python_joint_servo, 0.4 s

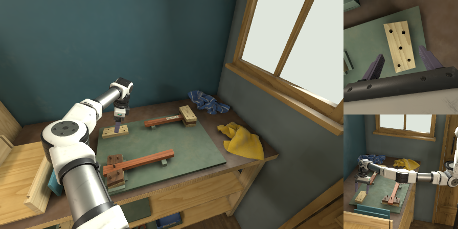R joints -28 99 103 60 93 93 -117, 903 66 74, 2 34 -94, 100 -5 0, 80. Torso joints 628. Base. Camera 252 -26 593, 76 -24 -61, -30 -95 0
arm.servo_j([-0.494, 1.724, 1.794, 1.044, 1.629, 1.616, -2.048])
arm.gripper.move(0.080)
torso.move(0.628)
base.move(0.000, 0.000, 0.000)

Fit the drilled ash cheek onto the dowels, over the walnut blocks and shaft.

arm.servo_j([-0.505, 1.675, 1.823, 1.040, 1.657, 1.564, -2.048])
